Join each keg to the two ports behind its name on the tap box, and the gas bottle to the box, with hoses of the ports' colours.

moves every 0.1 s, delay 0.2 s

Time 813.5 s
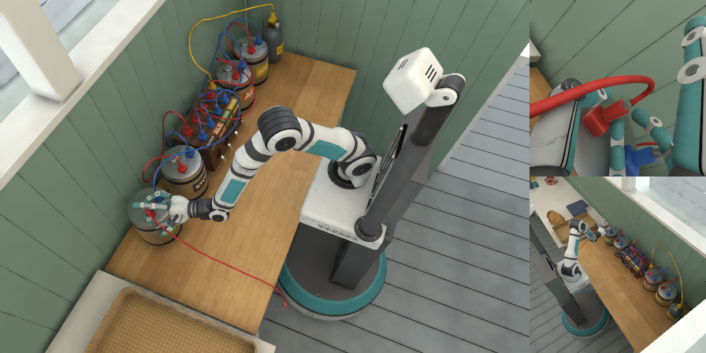C559 R398792393401512504504503600034t500475646i603467638m515522645r485518642l386463627e510695406

R497494507501487477500r507518504
R496493508502487474500r508516503
R495493507504488472500r510513501
R497496503505492470500r501496499
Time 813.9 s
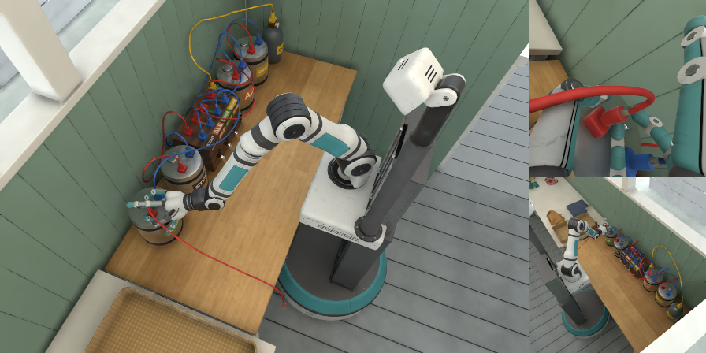C559 R398792393406534494496505600038t500475646i603467638m515522645r484525647l387464629e516688412

R497494503506496471500r498489497
R497493503506498471500r494483495
R498494500506498471500r493484494
R498495498506498471500r495490496
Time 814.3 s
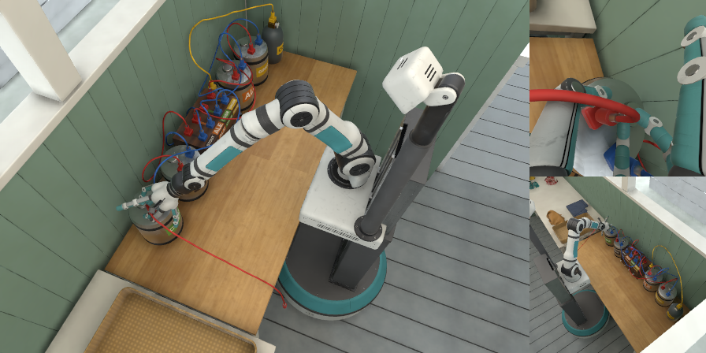C559 R397791395433573489488504599036t500475646i603467638m515522645r487523646l388464629e519685416

R497497499506498471500t500499501m500499501r500502501
R497497499506498472500r502509504
R498498499505499475500t500499501
R499498499503500481500r501506503
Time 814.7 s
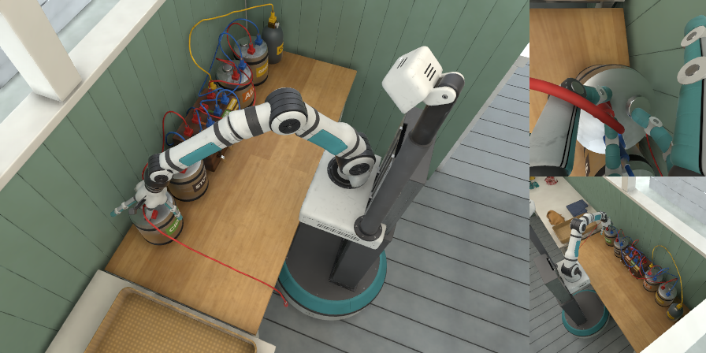C559 R396791395464593494486501599033t500475646i603467638m515522645r482512642l388464629e511692415

Rt500499500
Rm501500501
R502497500500500500500
hold
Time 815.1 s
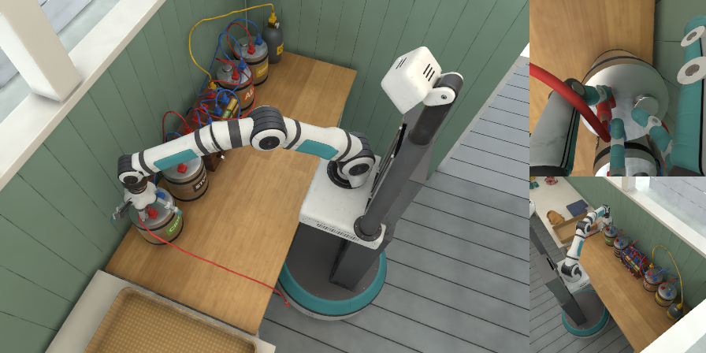C559 R396791395490600499485500599036t500474647i603467638m515522646r484521647l388464629e501705413

hold
hold
hold
hold
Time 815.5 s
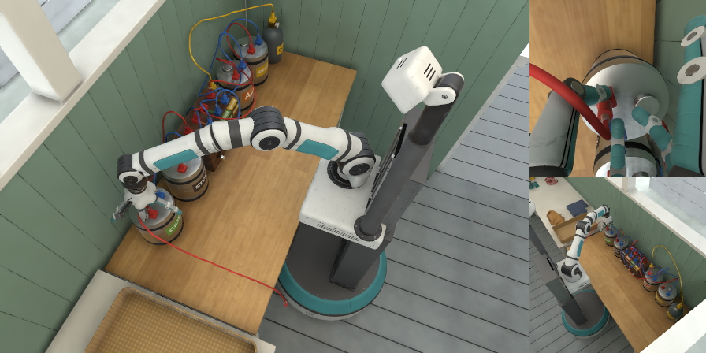C559 R396791395490600499485500599037t500474646i603467638m516522647r484522647l388464629e501705413

hold
hold
hold
hold
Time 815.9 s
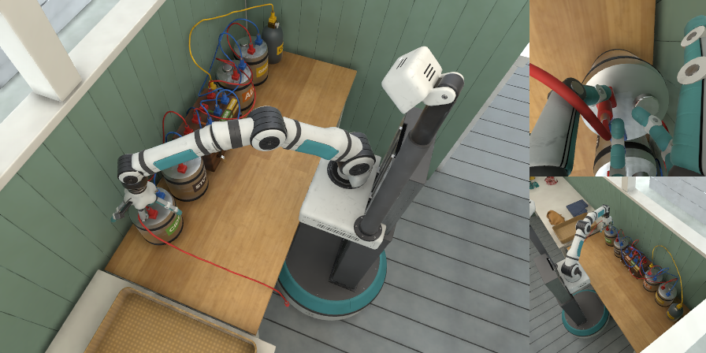C559 R396791395490600499485500599037t500474646i603467638m516522647r484522647l388464629e501705413

hold
hold
hold
hold
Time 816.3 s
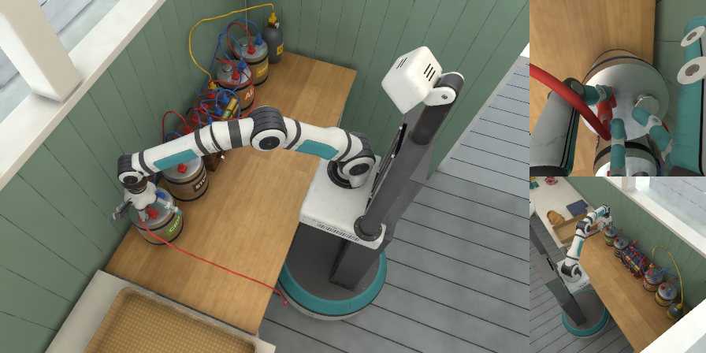C559 R396791395490600499485500599037t500474646i603467638m516522647r484522647l388464629e501705413

hold
hold
hold
hold
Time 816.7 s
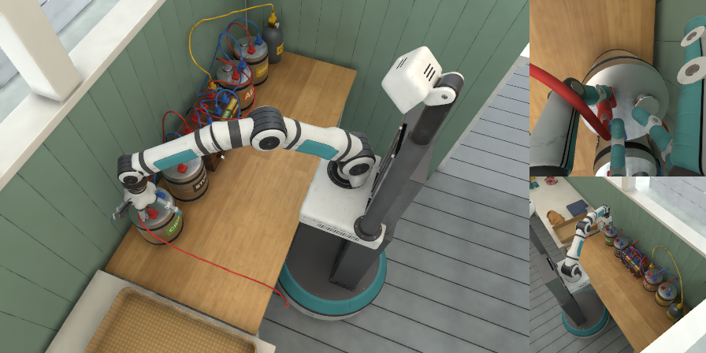C559 R396791395490600499485500599037t500474646i603467638m516522647r484522647l388464629e501705413

hold
hold
hold
hold
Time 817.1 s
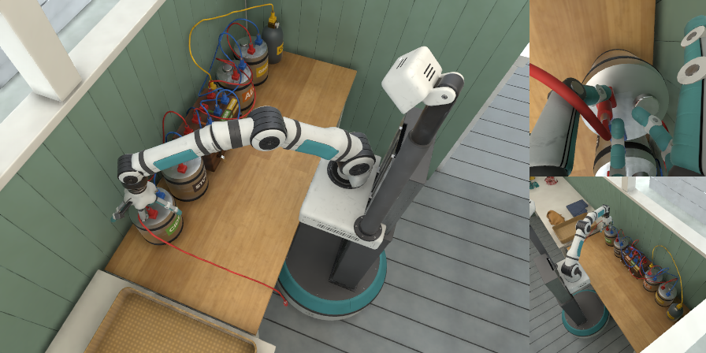C559 R396791395490600499485500599037t500474646i603467638m516522647r484522647l388464629e501705413

hold
hold
hold
hold
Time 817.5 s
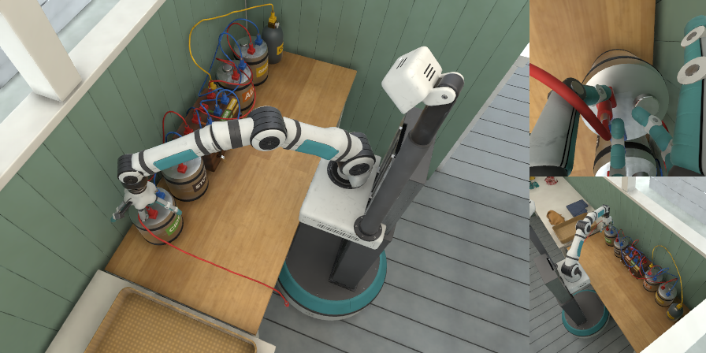C559 R396791395490600499485500599037t500474646i603467638m516522647r484522647l388464629e501705413

hold
hold
hold
hold
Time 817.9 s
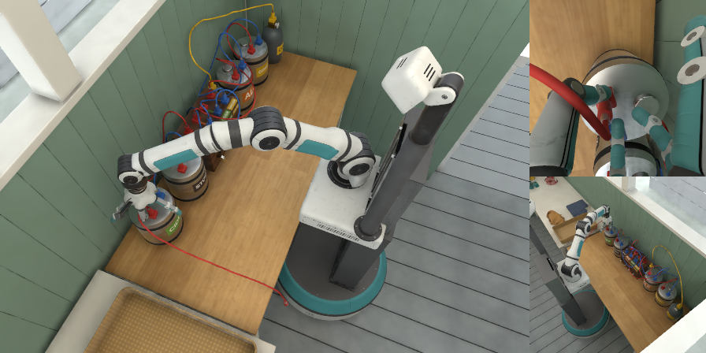C559 R396791395490600499485500599037t500474646i603467638m516522647r484522647l388464629e501705413

hold
hold
hold
hold
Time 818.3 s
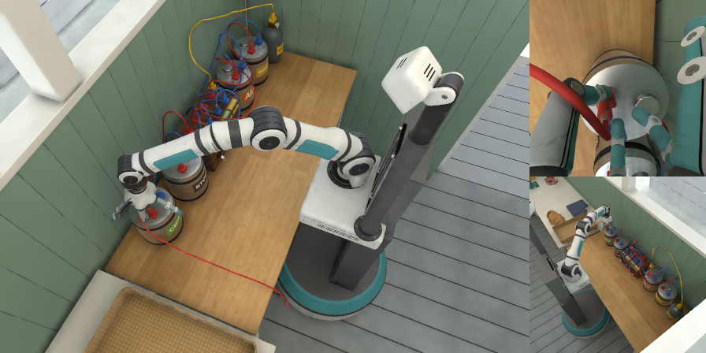C559 R396791395490600499485500599037t500474646i603467638m516522647r484522647l388464629e501705413

hold
R505498499
R509498498
R510498497
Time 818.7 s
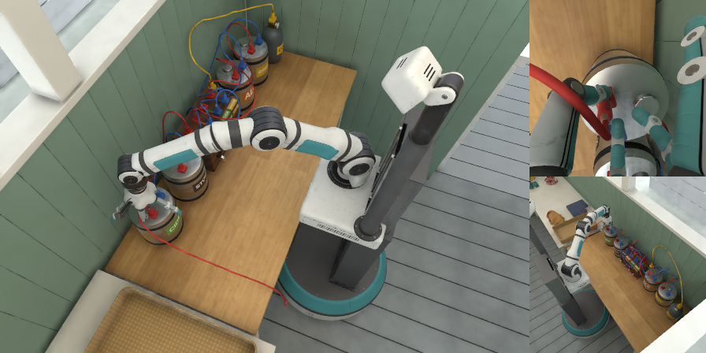C559 R396791395490600499485500599037t500474646i603467638m516522647r484522647l388464629e501705413

R510498497
R507499498
hold
hold
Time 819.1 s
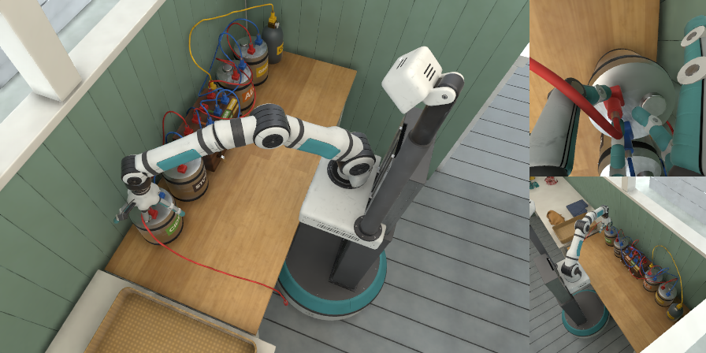C559 R399791394490600499485500599037t500474646i603467638m516522647r484522647l388464629e503702412

hold
hold
Rt500502500i510496491m498498500r502498500l499499500
Rt500505500m497495500r503495500
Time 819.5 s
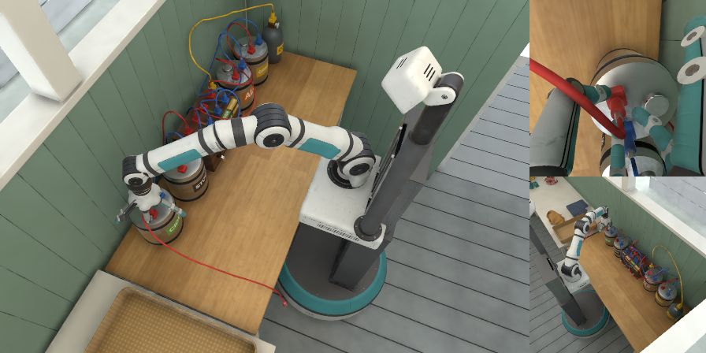C559 R400791393490600499485500599037t500474646i603467638m516522647r484522647l388464629e503701412

Rm497495500
Rt500505500m496495499r503495499
Rt500505500m496495499r504495499
Rt500505500m496496500r503496500
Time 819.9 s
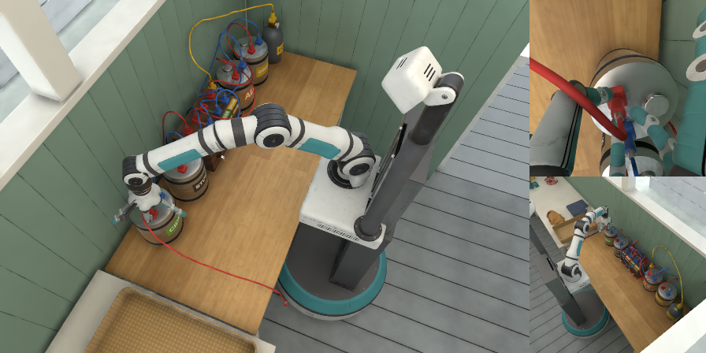C559 R400791393490600499485500599029t500478646i611464630m514518647r486518647l387463629e503701412

Rt500505500m497496500r503496500
Rt500505500m497496500r503496500
Rt500505500m498497500r503496500
Rt500501499m499498499r501499499
